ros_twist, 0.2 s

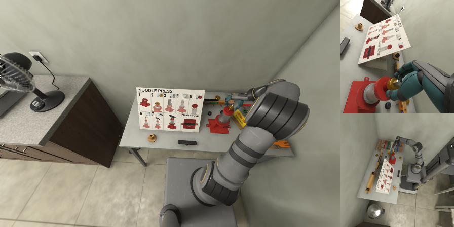R 447 -169 230, 0 -1 -100, 63 78 -1, 37, tips 13 15 104, 18 65 105, 4 64 105. Base. Head 3 54. Camera 12 162 737, 59 3 -81, 5 -100 0

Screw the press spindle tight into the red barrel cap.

twist: {linear: {x: -0.002, y: -0.005, z: -0.004}, angular: {x: 0.00, y: -0.01, z: 2.16}}
gripper: {position: 0.037}
thumb: {thumb_x: 0.000, thumb_y: 0.000, thumb_z: 0.000}
index: {index_x: 0.000, index_y: 0.000, index_z: 0.000}
middle: {middle_x: 0.000, middle_y: 0.000, middle_z: 0.000}
cmd_vel: {linear: {x: 0.000, y: 0.000}, angular: {z: 0.00}}
head: {pan: 0.00, tilt: 0.00}
